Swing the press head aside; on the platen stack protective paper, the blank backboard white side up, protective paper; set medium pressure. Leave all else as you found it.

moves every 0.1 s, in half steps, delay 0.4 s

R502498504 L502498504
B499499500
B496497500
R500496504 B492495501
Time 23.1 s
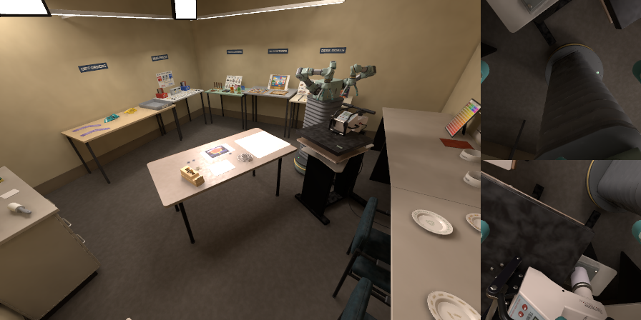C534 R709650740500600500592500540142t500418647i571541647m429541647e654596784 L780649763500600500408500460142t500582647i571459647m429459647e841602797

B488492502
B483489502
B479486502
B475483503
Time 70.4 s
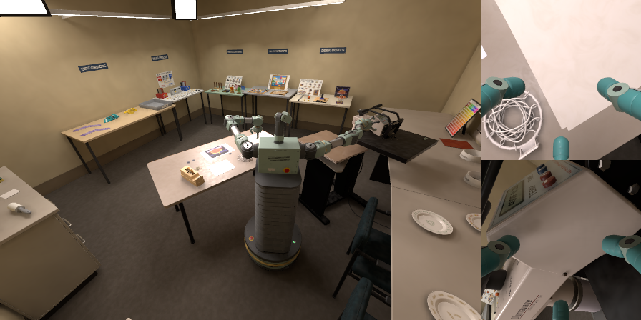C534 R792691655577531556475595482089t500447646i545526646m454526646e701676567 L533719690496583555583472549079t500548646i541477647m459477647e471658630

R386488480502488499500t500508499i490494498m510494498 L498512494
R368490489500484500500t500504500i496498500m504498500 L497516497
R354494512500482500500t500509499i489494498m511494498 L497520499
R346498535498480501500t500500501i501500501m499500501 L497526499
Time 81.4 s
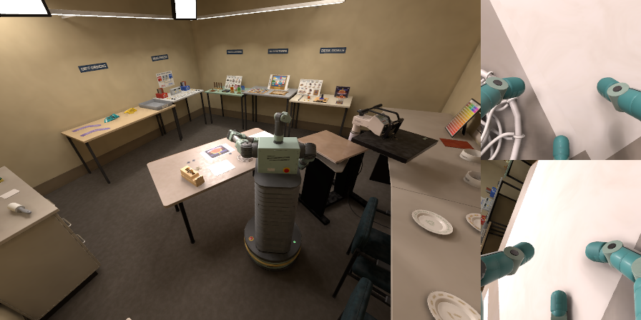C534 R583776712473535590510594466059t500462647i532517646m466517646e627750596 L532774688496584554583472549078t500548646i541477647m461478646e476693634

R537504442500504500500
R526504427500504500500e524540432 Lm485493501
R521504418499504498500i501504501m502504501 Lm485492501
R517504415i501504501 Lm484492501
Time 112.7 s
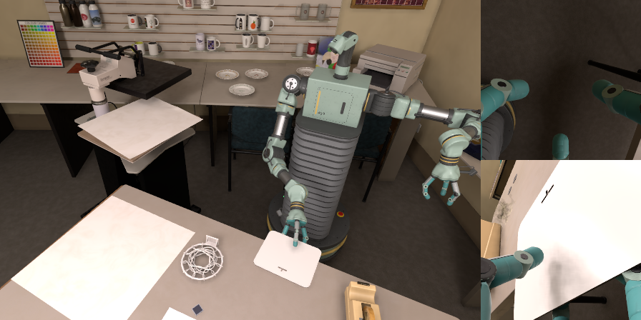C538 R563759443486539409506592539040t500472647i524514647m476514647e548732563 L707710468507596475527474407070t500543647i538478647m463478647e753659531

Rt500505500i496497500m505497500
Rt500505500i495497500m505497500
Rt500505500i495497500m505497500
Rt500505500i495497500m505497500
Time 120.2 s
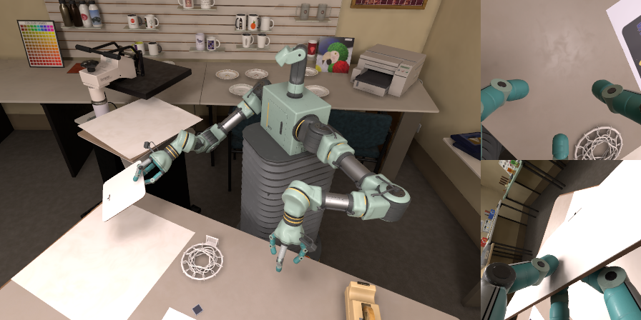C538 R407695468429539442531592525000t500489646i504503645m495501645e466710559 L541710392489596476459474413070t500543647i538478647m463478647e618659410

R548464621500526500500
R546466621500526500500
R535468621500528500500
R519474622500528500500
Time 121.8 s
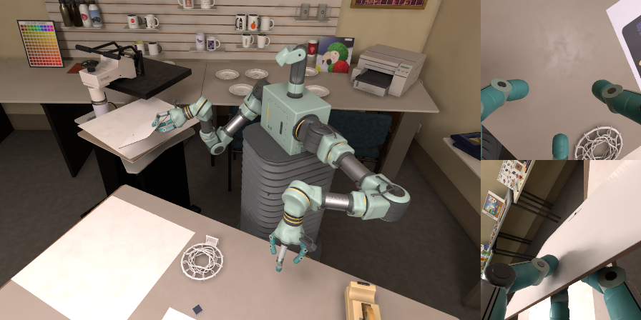C538 R407682548409539490539592504000t500489646i504503645m494501645e473724576 L541710392489596476459474413070t500543647i538478647m463478647e617659410

R453506616500522500500
R454518608500520500500
R454532598500516500500
R455540592500514502500
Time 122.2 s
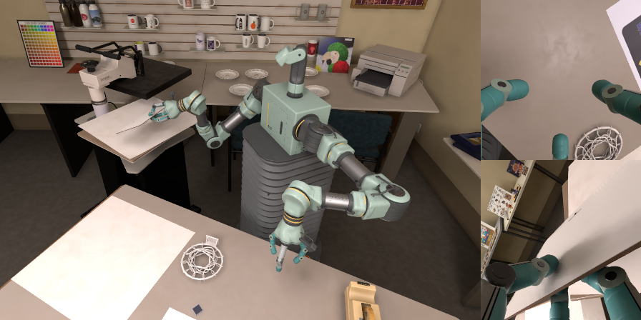C538 R398682570408539505539592497000t500489646i504503645m494501645e470723588 L541710392489596476459474413070t500543647i538478647m463478647e618659410

R458546588502512502500e525502585
R463550579502510502500
R472554562500508500500
R483556542
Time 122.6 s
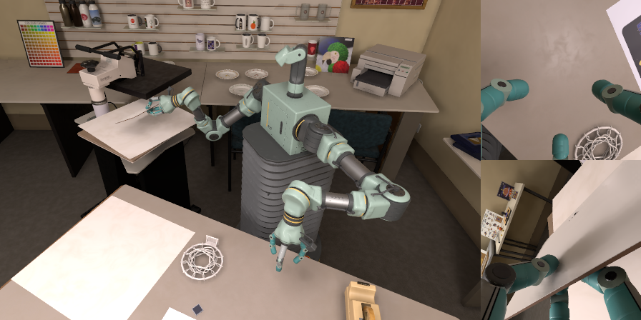C538 R389685590410540517539592492000t500489646i504503645m494501645e469721604 L541710393489596476459474413070t500543647i538478647m463478647e618659410

R495558519
R506556503
R513554494
R515548492
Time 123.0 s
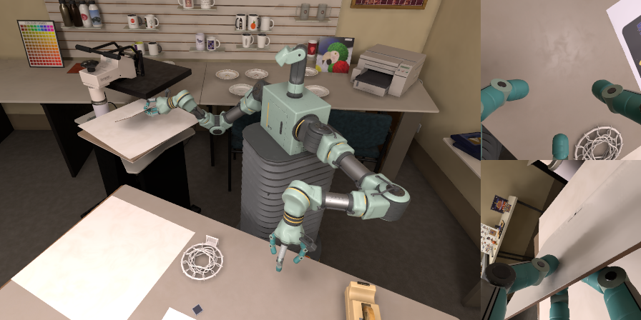C538 R382694604411539523538592490000t500489646i504503645m494501645e474722618 L541710393489596476459474413070t500543647i538478647m463478647e618659410

R515544492
R511540494
R509530497
R506522499
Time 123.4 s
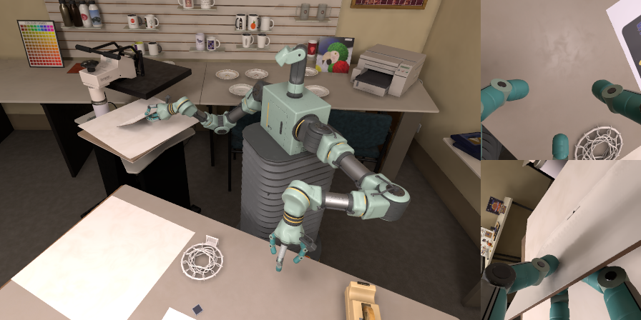C538 R382705606411539523538592490000t500489646i504503645m495501645e480725623 L541710393489596476459474413070t500543647i538478647m463478647e617659410

hold
hold
Rt500522486
hold
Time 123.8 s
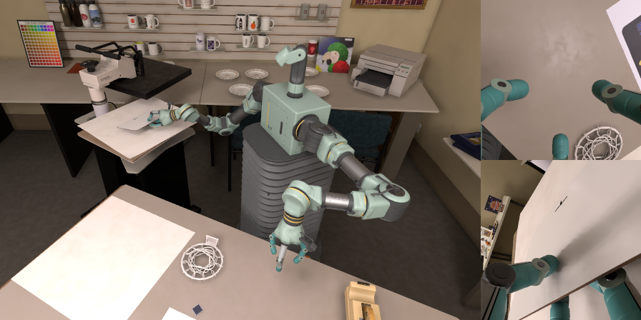C538 R384712604411539523538592490000t500489646i504503645m495502645e484728624 L541710393489596476459474413070t500543647i538478647m463478647e617659410

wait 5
R502498502499504494500t500520488i477486481m524487480
R502496500496508487500t500510495i489493492m512493492
R502494498492514476500t500499500i501500500m500500501
R503492496487520468500t500498500i501500500m499500500e447492400
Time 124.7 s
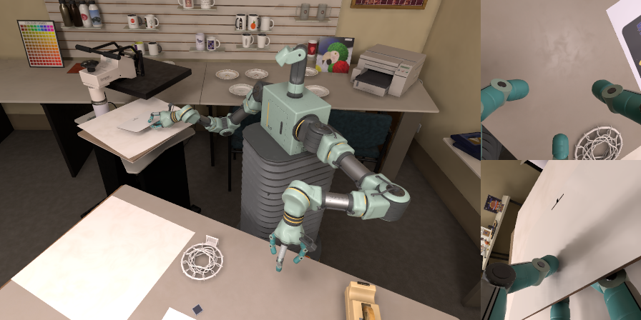C538 R384714604411539523538592490000t500489646i504503645m495502645e485729624 L541710393489596476459474413070t500543647i538478647m463478647e617659410

R503490496484522459500t500497500i502501500m498501500e434480378
R503490494483522455500t500497499i502501499m497501499
R507492495483520457500t500492500i510505500m490506500
R511494492484518461500t500482499i521510499m482511500
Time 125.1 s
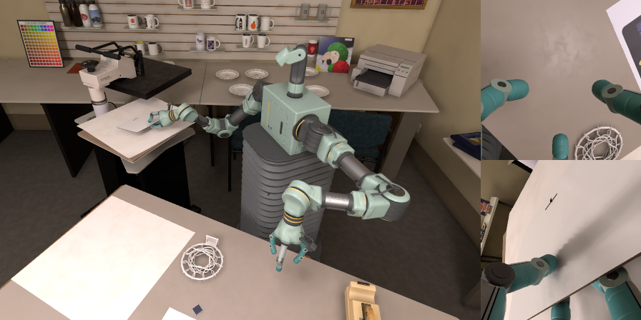C538 R384714604416548527545588485003t500487646i506505646m494503646e482729619 L541710393489596476459474413070t500543647i538478647m463478647e617659410

R518496489488512472500t500476499i530514499m477514501
R525496486493506483500t500480499i527513498
R531492481497500493500t500493501i514507500m488507501
R536482475500494500500t500501501i501501501m495503500
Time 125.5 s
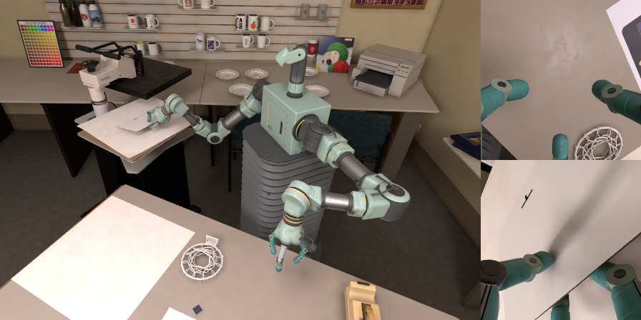C538 R386713603435570530563571469017t500480646i512509646m488506646e471724598 L541710392489596476459474413070t500543647i538478647m463478647e617658410

R540464464503484509500t500504501i495498502m498501500
R542446452506472515500
R546430442506462523500
R547424435508458528500i498499500
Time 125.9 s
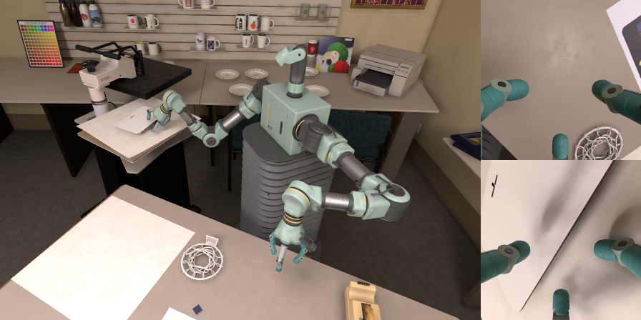C538 R390713600444577529569563464066t500459646i539522645m468519647e468721585 L541710392489596476459474413070t500543647i538478647m463478647e618658410

R543436420506456527500
R538456403504458523500
R529484381503460519500
R523506366499462516500
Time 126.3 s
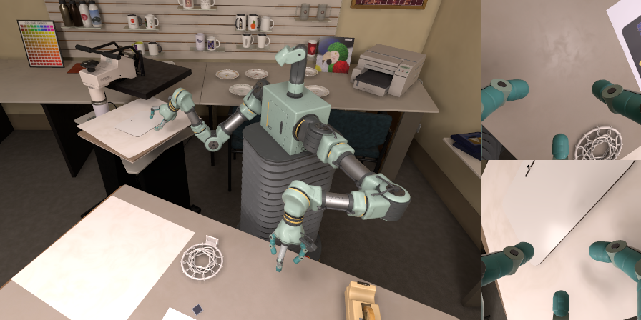C538 R397703590432570520567571478061t500462647i534520647m467519647e470723579 L541710392489596476459474413070t500543647i538478647m463478647e618658410

R521520357498462514500
R519524355498462512500
R519524355498462512500
R519526355498462512500e514514516
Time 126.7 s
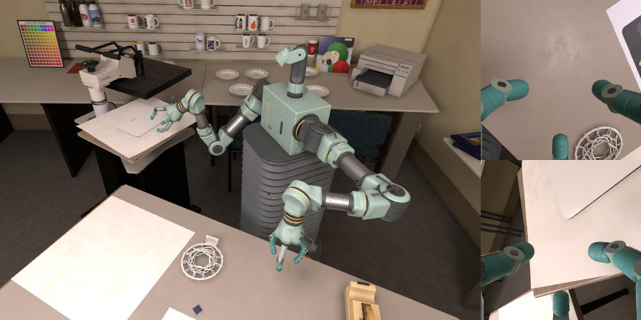C538 R403696571419559503559581497060t500462647i533519646m467519647e474725574 L541710392489596476459474413070t500543647i538478647m463478647e617658410

R516528359496462512500e510510516
R514536362496464512500e506508515
R510550374496468510500
R504564387496470510500
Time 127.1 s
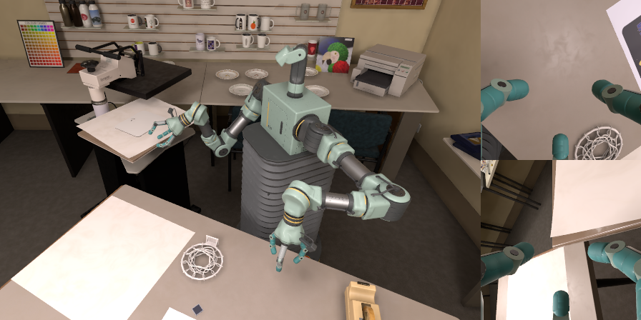C538 R407700544416553484552585509060t500462647i533519646m467519647e479730577 L541710392489596476459474413070t500543647i538478647m463478647e617658410

R500574397495472507500
R495582402495474507500
R495584406495474507500e504504511
R495586406495474507500
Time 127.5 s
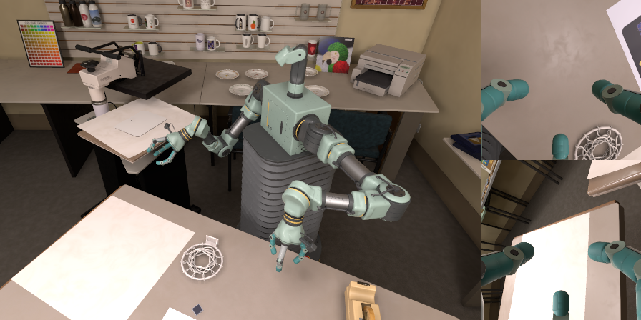C538 R409707519419547466543588518060t500462647i533519646m467519647e481732579 L541710392489596476459474413070t500543647i538478647m463478647e617659410

R495586406495474507500
R493586406495476507500
R492582410495476507500
R493576416495478505500
